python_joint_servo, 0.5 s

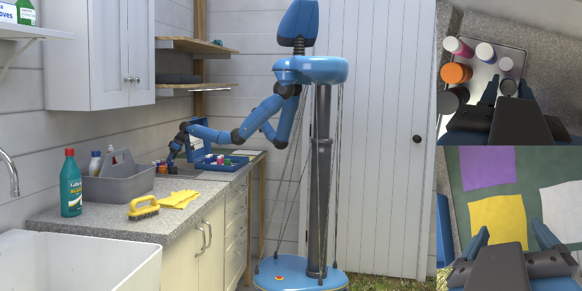R joints 43 10 119 18 -109 -33, 449 -465 112, 44 0 -90, 0 -100 0, 94. L joints -4 37 66 -3 -77 6, 742 185 59, 43 2 -90, 5 -100 0, 43. Torso joints 696. Base. Camera -253 2765 538, 26 -96 -14, -96 -26 1
right.servo_j([0.743, 0.178, 2.082, 0.319, -1.903, -0.583])
right.gripper.move(0.094)
left.servo_j([-0.064, 0.649, 1.150, -0.052, -1.352, 0.112])
left.gripper.move(0.043)
torso.move(0.696)
base.move(0.000, 0.000, 0.000)

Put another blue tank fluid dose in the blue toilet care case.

right.servo_j([0.744, 0.177, 2.083, 0.320, -1.904, -0.583])
left.servo_j([-0.064, 0.635, 1.213, -0.052, -1.400, 0.110])
left.gripper.move(0.029)
